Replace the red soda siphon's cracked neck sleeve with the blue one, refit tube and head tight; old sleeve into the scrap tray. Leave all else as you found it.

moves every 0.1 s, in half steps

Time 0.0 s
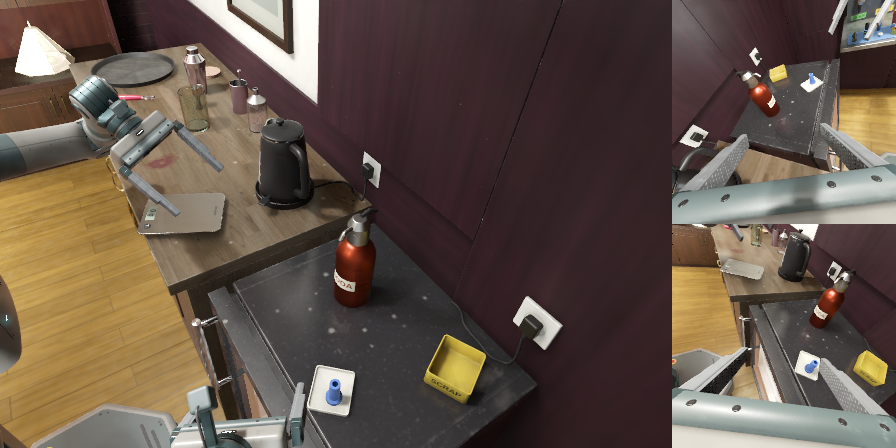C543 R479664326503566575599489506128e436676227 L436647429573563474449525418128e347659498

R497498501 L497498501
R497494501 L497494501
R497484501e502486501 L496486500e500488500
R497472501e502472501 L496472500e498476499
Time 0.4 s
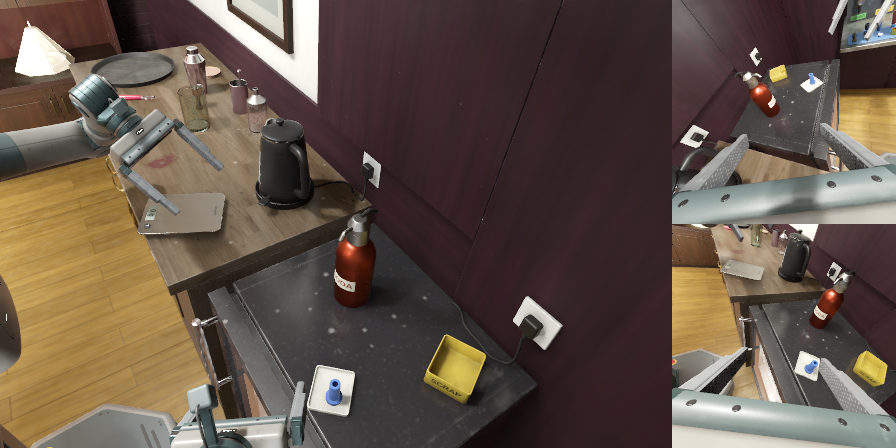C543 R479662326503566575599489506128e437675227 L436646429573563474449525418128e347658498

R496456500e500458500 L496458500e498460499
R496444500e503448499 L496446500e500450500
R496432500e508438498 L497434501e504440500
R497432501e508436498 L497432501e506438501
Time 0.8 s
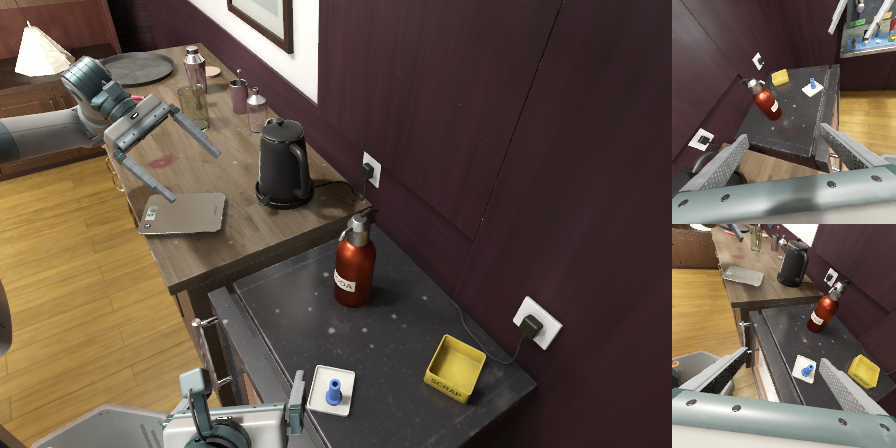C543 R479654326503566575599489506128e437667227 L436638429573563474449525418128e347650498

R497438501e505440499 L497438501e503442502
R497448501e502448501 L497448501e500450500
R497448501e500450500 L496450500e498452499
R496448500e500448500 L496448500e498450499
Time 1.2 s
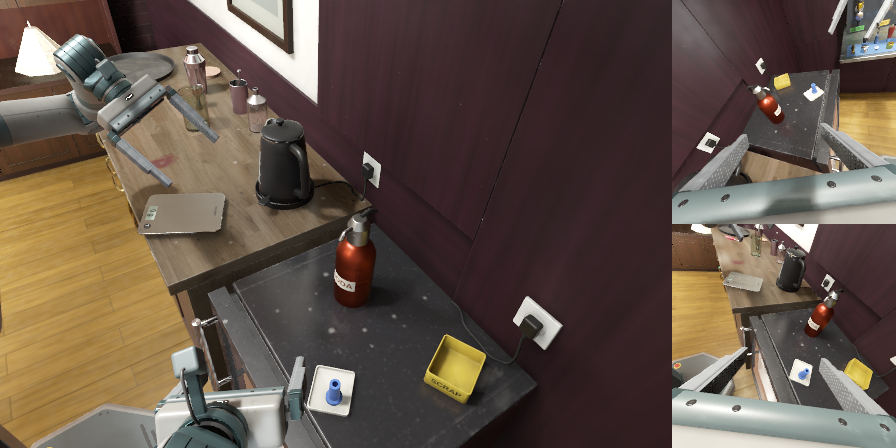C543 R479643326503566575599489506128e437657227 L436627429573563474449525418128e348640498

R496446500e500446500 L496446500e498448499
R496444500e503444499 L497444501e500446500
R497448501e502448501 L497448501e498452499
R497446501e502448501 L497448501e498452499
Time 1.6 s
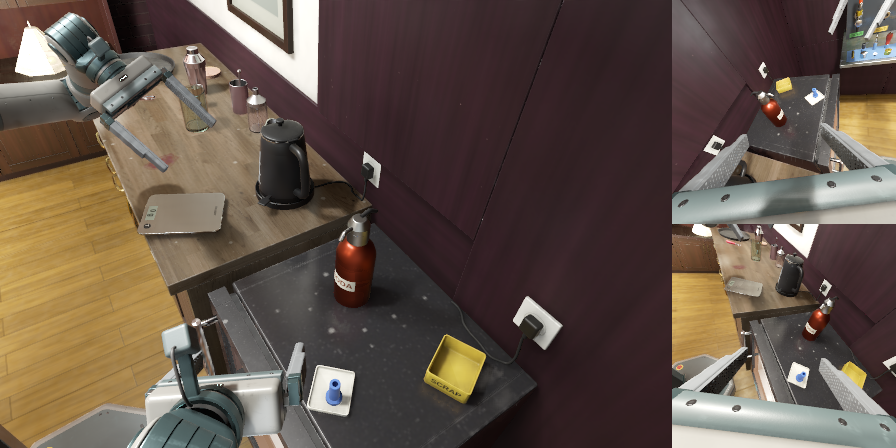C543 R479634326503566575599489506128e437648227 L436618429573563474449525418128e348631498

R497446501e502446501 L497446501e498450499
R497444501e503444499 L496444500e500446500
R496446500e503446499 L496446500e500448500
R496452500e498452499 L496454500e498456499
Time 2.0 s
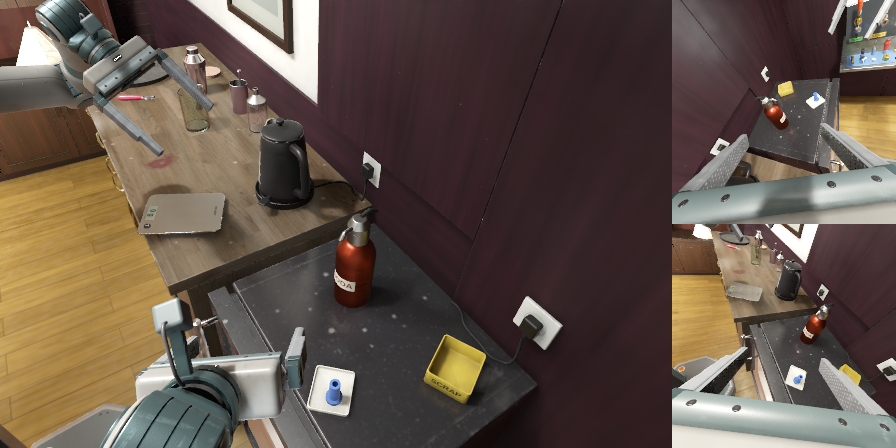C543 R479625326503566575599489506128e437639227 L436609429573563474449525418128e348622498

R496464500e495460501 L497464501e493466496
hold
R497490501
hold
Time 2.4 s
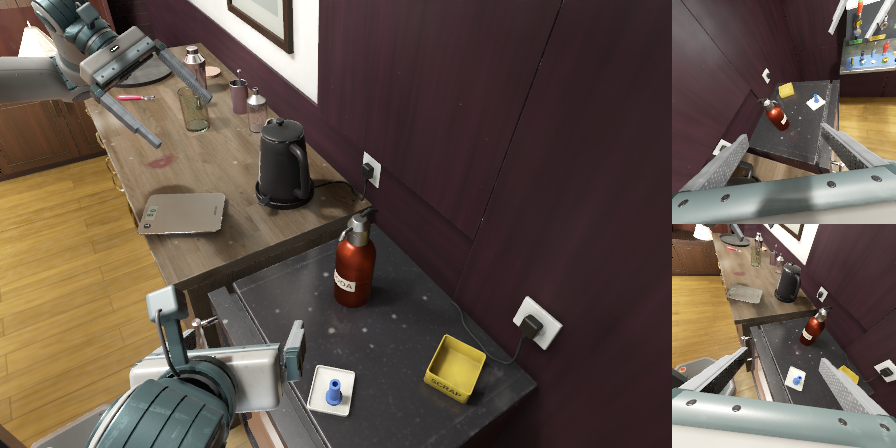C543 R479622326503566575599489506128e436634227 L436606429573563474449525418128e347617498

hold
hold
hold
hold
B504493493
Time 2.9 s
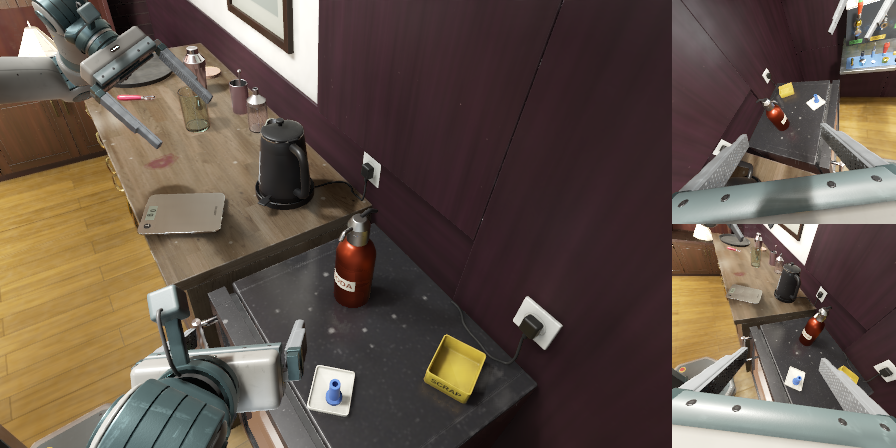C543 R479622326503566575599489506128e436634227 L436605429573563474449525418128e347617498

B512480482
B520468471
B524461464
B524460463
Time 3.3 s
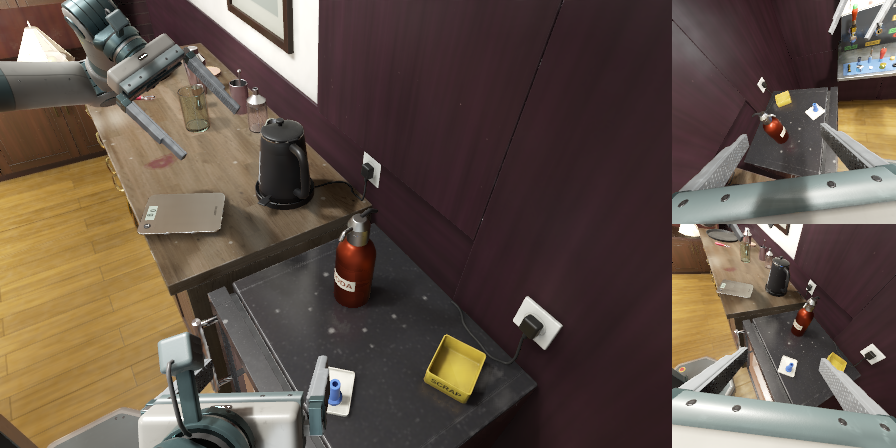C543 R490622310509566574599489498128e440634215 L455605417571563468443525422128e373617491

B520466469
B512479481
hold
hold
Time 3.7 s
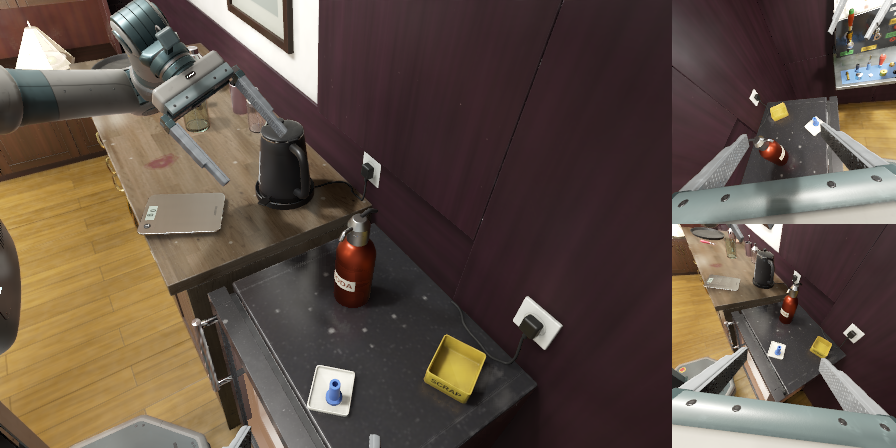C543 R500623294513566574599490492128e442634204 L472606402568564464438525426128e392617485

hold
L502500501
hold
hold
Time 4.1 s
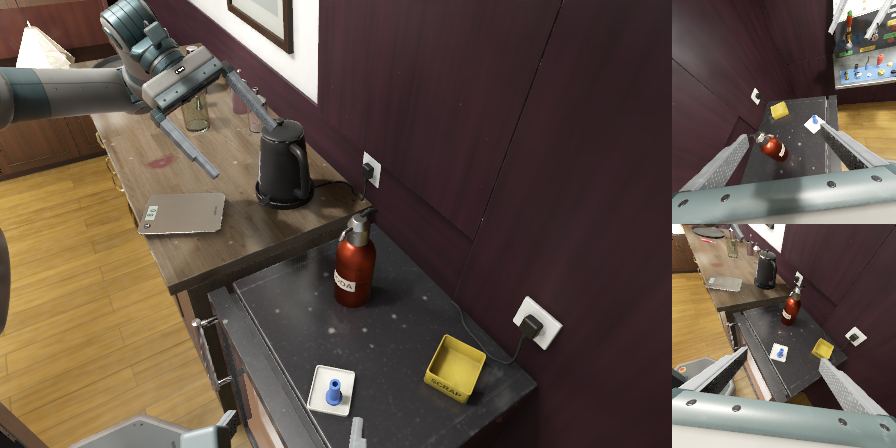C543 R498622297513566574599489492128e442634204 L469605405569563464438525425128e391617485

hold
hold
hold
hold
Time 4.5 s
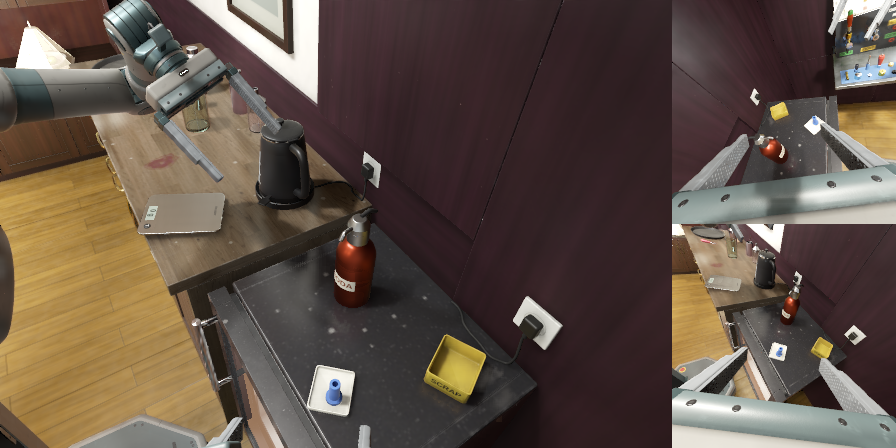C543 R498622296513566574599489492128e442634204 L470605404569563464438525426128e392617485

hold
hold
R507506508 L509504501506504501472
R514512520502500501500 L516510504512508502500
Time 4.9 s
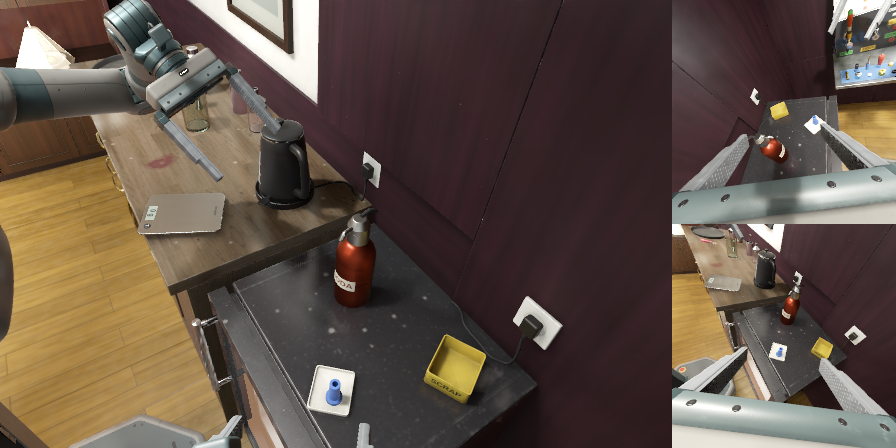C543 R499622297513566574599489492128e442634204 L470606405568564464438525426123e392617485

R528524536 L531520511520514505500
R537532551503498502500 L542528515527520506500
R547542564 L553534516532524509500
R549548572506500501500 L556538516533526510500
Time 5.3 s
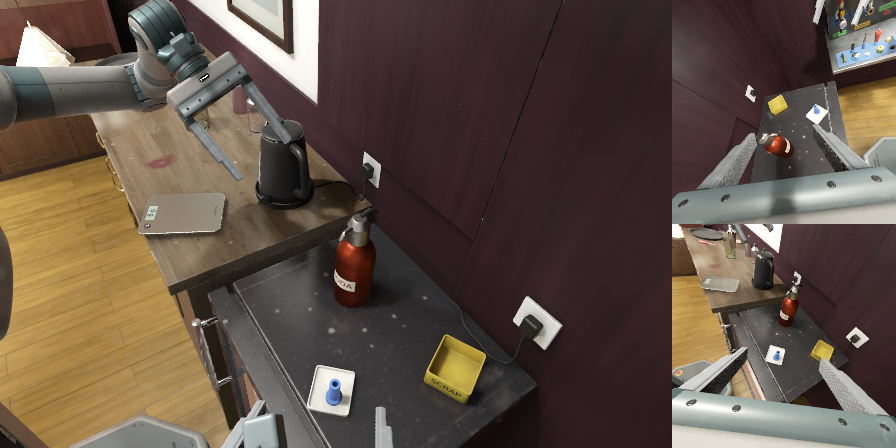C543 R505628304512565575599490493128e447633206 L477610406562571467429533437100e397614483

R549552576506500501500 L552538514533528510500
R544552580506500501500 L545538510533530510500
R537550584504500500500 L540538511532530512500
R530550589504500500500 L538538510531532511500
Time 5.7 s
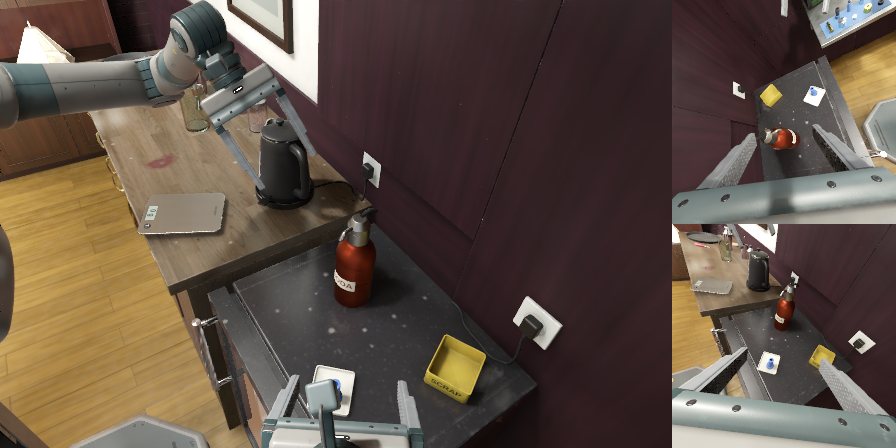C543 R514637318510563577599492493128e455633210 L487617408552581472418538458100e405609480

R519550592506500501500 L540538511530532512500
R508548595505500503500 L541538512530532512500
R496546599505500503500 L546538512527532513500
R486544600506498501500 L546538512527534513500
